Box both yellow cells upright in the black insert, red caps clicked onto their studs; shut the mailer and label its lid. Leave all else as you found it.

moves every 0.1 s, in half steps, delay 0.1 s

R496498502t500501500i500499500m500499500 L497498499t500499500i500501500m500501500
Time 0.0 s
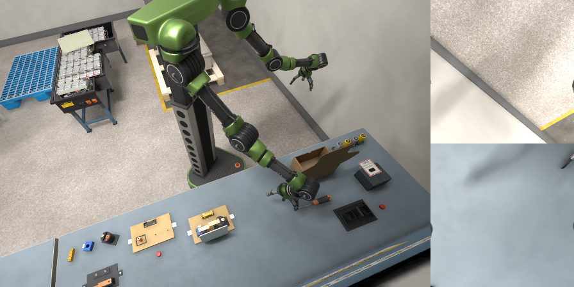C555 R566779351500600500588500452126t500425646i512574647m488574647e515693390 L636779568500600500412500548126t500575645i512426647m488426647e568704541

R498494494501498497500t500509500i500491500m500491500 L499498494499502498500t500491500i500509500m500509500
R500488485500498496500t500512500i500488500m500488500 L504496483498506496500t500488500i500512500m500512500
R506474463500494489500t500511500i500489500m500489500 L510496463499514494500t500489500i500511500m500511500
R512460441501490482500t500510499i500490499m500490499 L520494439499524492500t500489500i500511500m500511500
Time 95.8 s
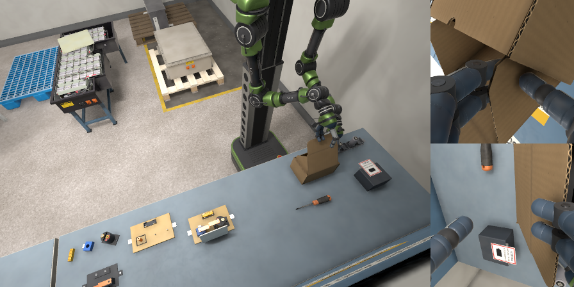C555 R618728406514591460468542585053t500464646i512534647m488534646e546727489 L639771424445528421582535455010t500524644i512496645m488498645e627729556

R482552540
R485560532i500501500
R490566522m500502501
R494568511i500502500
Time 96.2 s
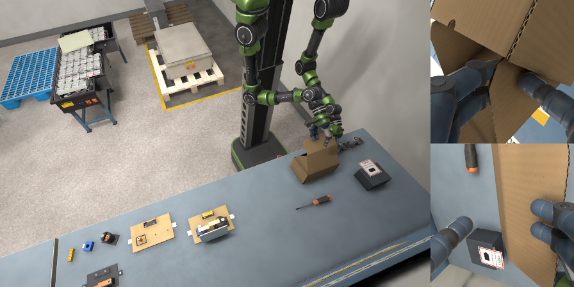C555 R615737413514591460468542585052t500464646i512533646m488533646e538729495 L639771424445528421582535456010t500524644i512496645m488498645e627729556

R498570501
R502568490
R504558483m500503501
R504542483
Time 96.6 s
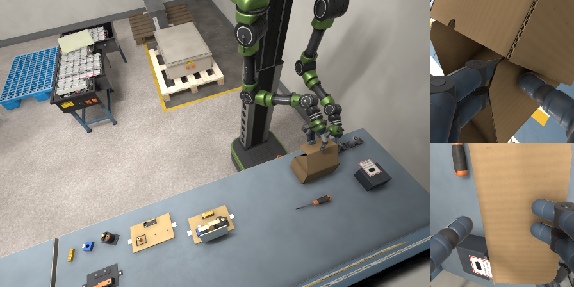C555 R615748413514591461468542585053t500464646i512535646m488533646e535729498 L639771424445528421582535456010t500524644i512496645m488498645e627729556

R502524488
R499512494 Lt500495499i500502499m500503499
Ri500499500m500503500 Lt500498500i500501500m500501500
Lt500501500i500499500m500499500
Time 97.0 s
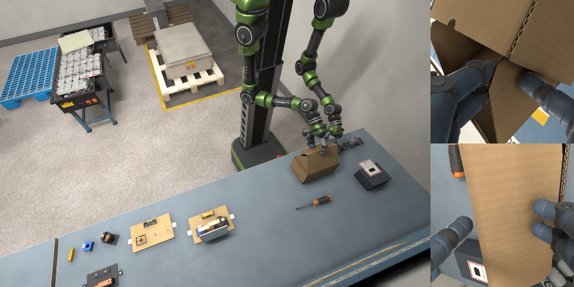C555 R616752411514591461468542585053t500464646i512535646m488534647e535729498 L639771424445528421582535456010t500524644i512496646m488497645e627729556

Lt500502500i500498500m500498500
Lt500504500i500496500m500497500
Lt500504500i500496500m500496500
Rm500499500
Rm500498500 Lt500502500
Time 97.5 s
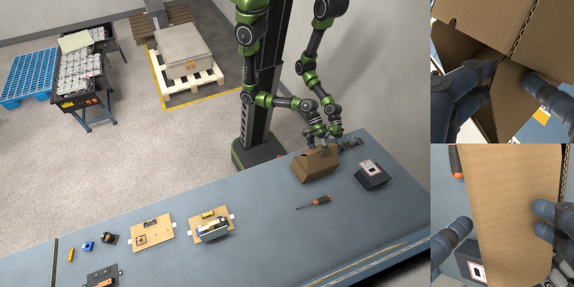C555 R616752411514591461468542585054t500464646i512534646m488536647e535729498 L639771424445528421582535455017t500528644i512493646m488494646e628729556

Ri500500501 Lt500502500
L498498510
Rm500498500 L499496522
L498496540
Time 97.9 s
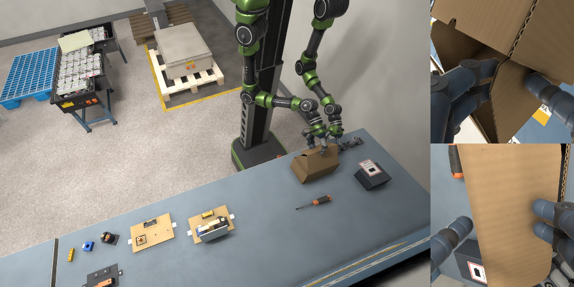C555 R616753411514591461468542585054t500464646i512534647m488535647e535729497 L639771425445528421582535455021t500530644i512491646m488493646e627729556

R498502501 L502494556t500499500i500499500m500499500
R499508498 L520490561t500498501i500489501m500489501
R501518493 L540482557t500497501i500488501m500487501
R502528490i500501500 L555478548t500496501
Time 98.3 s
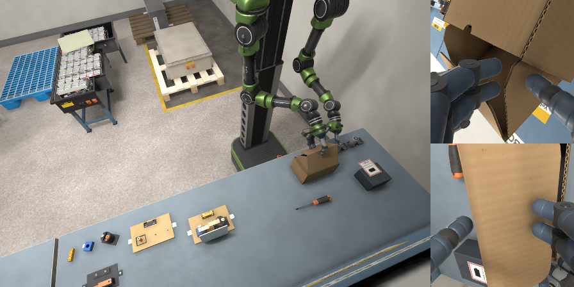C555 R616753410514591461468542585053t500464646i512534647m488534647e535729497 L640770433445528421582536455023t500530644i512489646m488490646e624728562

R502534490 L560478540t500495500
R502536495 L552482530t500494500
R499536498 L537486521
R497536503m500501500 L520492511m500499500
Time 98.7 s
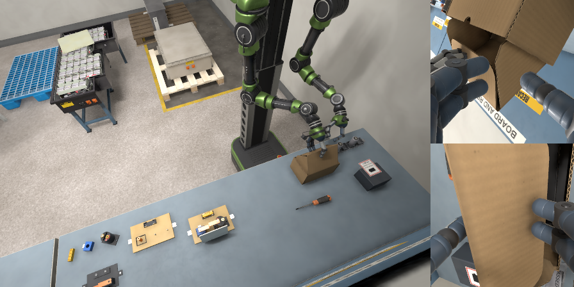C555 R617758409514591461468542585054t500464646i512535647m488534647e535729497 L650767440445528421582536455028t500524645i512480647m488480647e620727563

R495534509
R493532514
R493530518t500502499i500499499
R489524524
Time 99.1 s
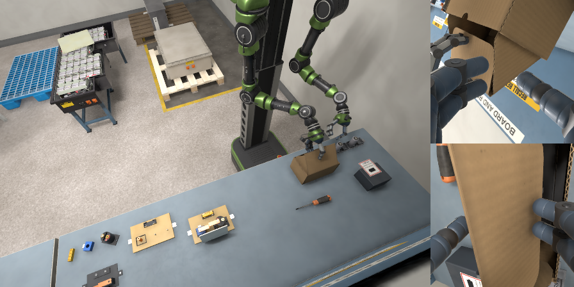C555 R616763410514591460468542585055t500463646i512535647m488535647e534729498 L652766441445528421582536455025t500522645i512479647m488479647e619727562

R487518531t500502500
R485512537t500506500i500496500m500496500
R484506539503500501500t500509499m500495499
R484502539512500503500i500496500m500495499
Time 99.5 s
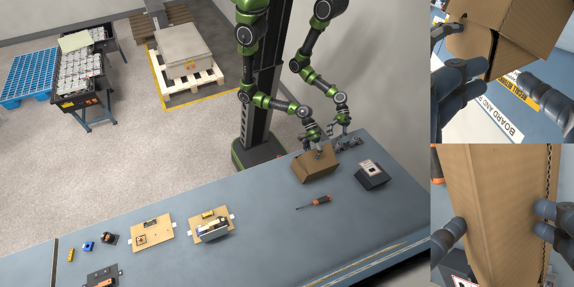C555 R615767414514591460468542585059t500460646i512535646m488536647e530730501 L652766441445528421582536455025t500522645i512479647m488479647e619727562

R486504534523500508500i500497500
R490512524531500513500
R497514512536500513500t500502500i500502500m500503500
R498516505539500514500t500501501i500503500m500503501
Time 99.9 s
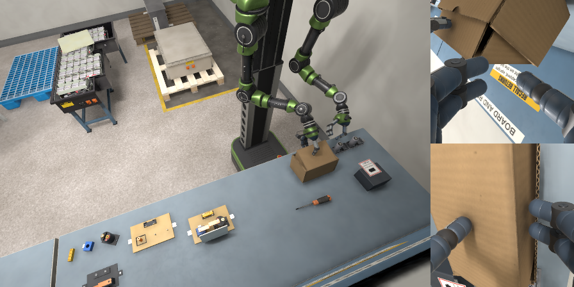C555 R613767420511595469467533589050t500464645i512531646m488531646e530730501 L652766441445528421582535455025t500522645i512479647m488479647e619727562

R500518500539500514500
R500518496536498513500
R501516493531500511500
R502516495524500510500
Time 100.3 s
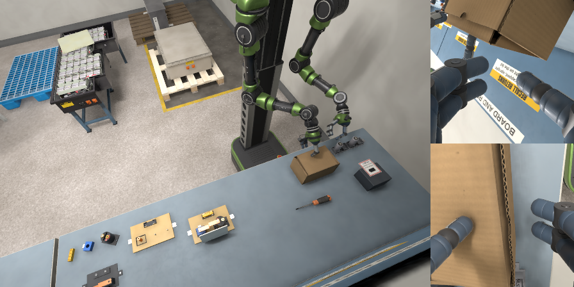C555 R612771420503600491465509593053t500464646i512534646m488535647e538729495 L652766441445528421582536455025t500522645i512479647m488479647e619727562

R500514496516500506500
hold
hold
R498504501503500501500t500498500
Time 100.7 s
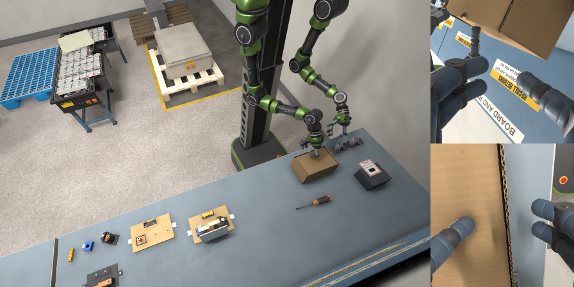C555 R613773420499600502465498594051t500466646i512534646m488535647e542728491 L652766441445528421582536455025t500522645i512479647m488479647e619727562

hold
Rt500498500
hold
Rt500497501
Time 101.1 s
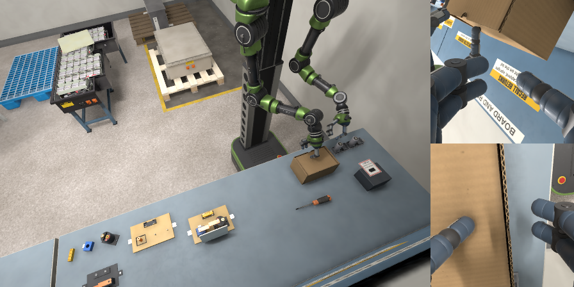C555 R613773420499600503465497594051t500466645i512534646m488535647e542728490 L652766441445528421582536455025t500522645i512479647m488479647e619727562

hold
Rt500496501 L498500501
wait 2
R496492506t500496501 L501498497504496500500
R493480514500502500500t500495501 L505494496507490501500
R488458518502506499500 L511488491514480503500
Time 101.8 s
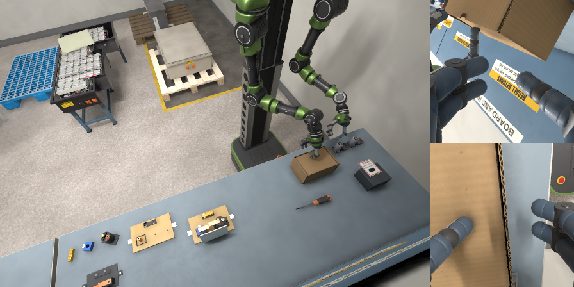C555 R612772420499600503465496594054t500463646i512534646m488535647e542728490 L652766441446529421582536457025t500522645i512479647m488479647e619727562

R482440519503516501500t500504500i500496501m500496500 L517484488522470506500
R473438503507534501500t500505499i500495500m500495500 L523480484528460510500
R468450481512550503500t500505499i500495500m500495500 L532478478532450515500
R468464459516562502500t500506500i500495500m500495500 L540482472535444520500
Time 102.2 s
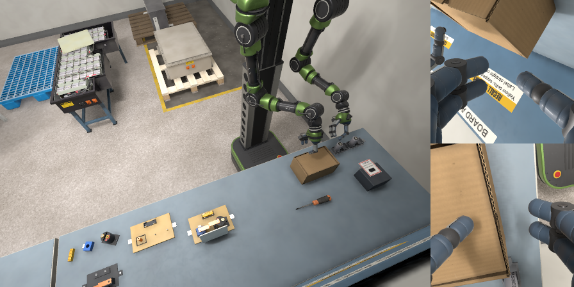C555 R609763422499600506477494597048t500465646i512531647m488531647e542728491 L656764439459538417587545477025t500522645i512479647m488479647e620727563

R468476444516568502500t500505500i500495500m500495500 L546488470534442524500
R468484440517568499500t500505500i500495500m500495500 L548496469532442530500
R465488439516568497500t500505500i500495500m500495500 L548504471527442532500
R465490439516568497500t500505500i500495500m500495500 L547512471522442536500
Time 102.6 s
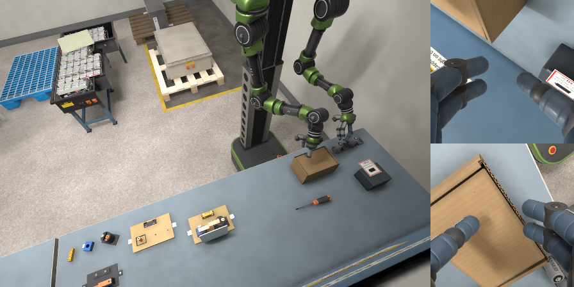C555 R604759413504599516517484597037t500471646i512525647m488526647e548726483 L664763433480550416580558516026t500522645i512479647m488479647e626728558

R465492439516568496500t500505500i500495500m500495500 L543518473517444540500
R465492439515568494500t500505500i500495500m500495500 L543524473512446543500
R466494441514568492500t500505500i500495500m500495500 L545530472505446543500
R469494443511562491500t500505500i500495500m500495500 L545536472497446545500
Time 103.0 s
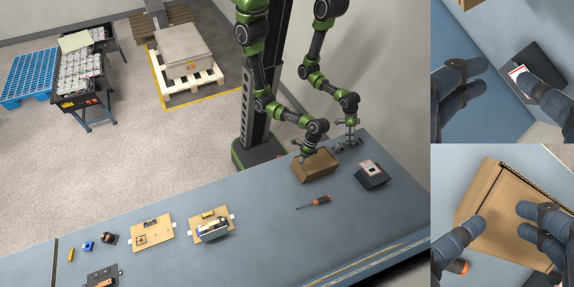C555 R598758402515596522553474580025t500477646i512520647m488520647e551723473 L672766428496556417553572545026t500522645i512479647m488479647e630729547

R473494451509556492500t500505500i500495500m500495500 L542538471490446543500
R478496464506542493500t500505500i500495500m500494500 L542540471482446540500
R486496478503528497500t500505500i500495500m500494500 L543542473478446535500
R492498491502514499500t500505500i500495500m500494500 L541540474473450529500
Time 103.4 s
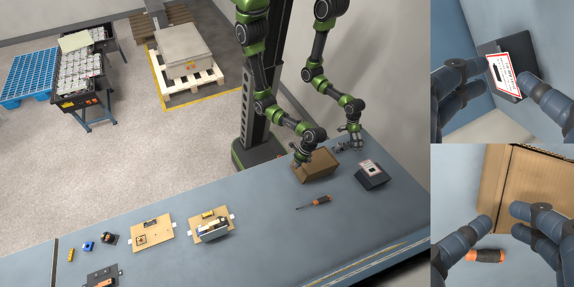C555 R594758393526594520574467558014t500483646i512514647m488514647e551720466 L680773422510551414517584552026t500522645i512479647m488479647e634729539

Rt500505500i500495500m500494500 L536538478473454523500
Rt500505500i500495500m500494500 L532532482474462515500
Rt500505500i500495500m500494500 L524526485478470509500
Rt500505500i500495500 L517518488483480505500
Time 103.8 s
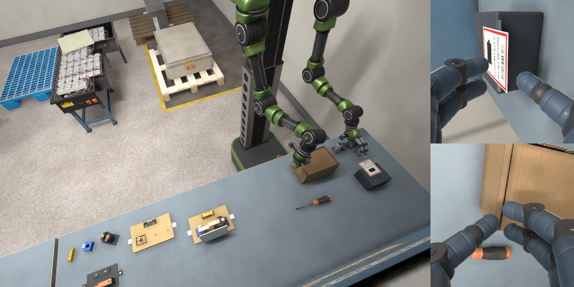C555 R594757393527594520576466555001t500489646i512508647m488507647e550719464 L687780418527540412492592539026t500522645i512479647m488479647e635729537

Rt500501499i500499499m500498499 L510512493488486503500
Rt500505498i500496498m500496498 L504504498494492501500
Rt500507496i500494497m500494497
Rt500509497i500493498m500494498
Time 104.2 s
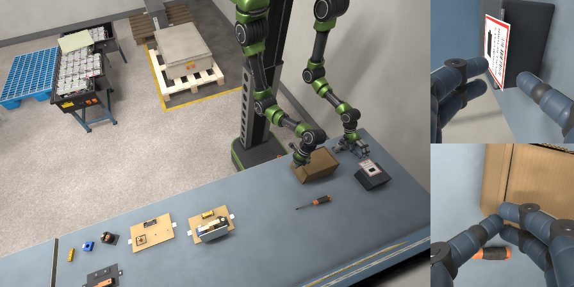C555 R594757392527594520576466555000t500493645i512504646m488503646e551719464 L689782416533534412488594532026t500522645i512479647m488479647e635729536

Rt500504498i500497499m500496498
Rt500501500i500499500m500499500
hold
Ri500499500
hold
hold
R501498502
hold
hold
L500500500
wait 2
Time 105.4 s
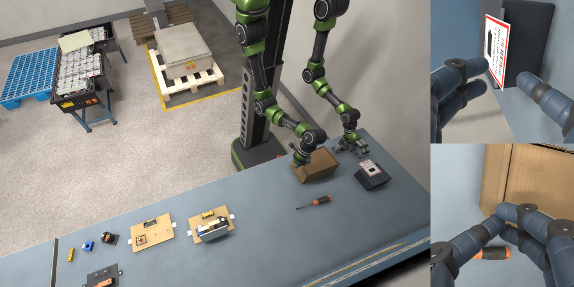C555 R594757392527594520576466555000t500494645i512504646m488503646e551719464 L689782416534534412488594532026t500522645i512479647m488479647e635729536

L501504493
L504508485
L509512475
L510510467
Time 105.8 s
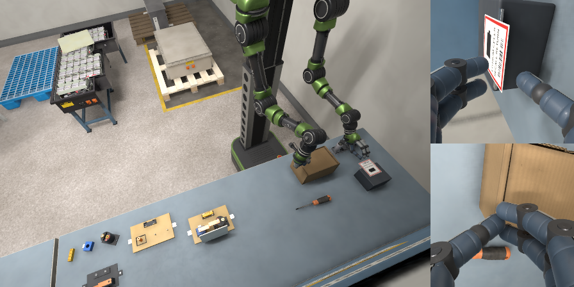C555 R594757393527594520576466555000t500494645i512504646m488503646e551719464 L690783415534534412488594532026t500522645i512479647m488479647e636729535

L510508467
L510504472
hold
hold
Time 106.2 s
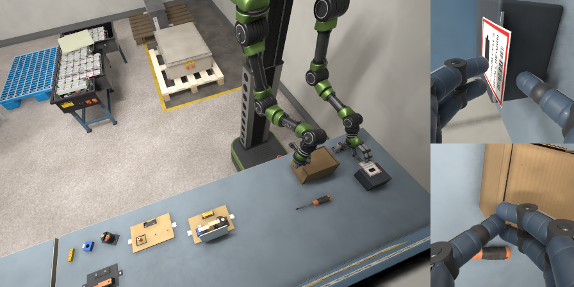C555 R594757392527594520576466555000t500494645i512504646m488503646e551719464 L692785409534534412488594532026t500522645i512479647m488479647e639728529

hold
Lt500497500i500505500m500504500
Lt500496500m500505500
Lt500496500i500505500m500505500
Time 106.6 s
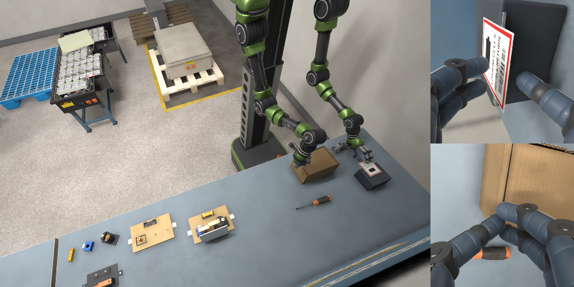C555 R594757393527594520576466555000t500494645i512504646m488503646e551719464 L692785409534534412488594532024t500521645i512480647m488479647e639728528

Lt500496501i500506500m500505500
Lt500496500i500506500m500505500
Lt500495500i500506500m500505500
Lt500495500i500506500m500505500
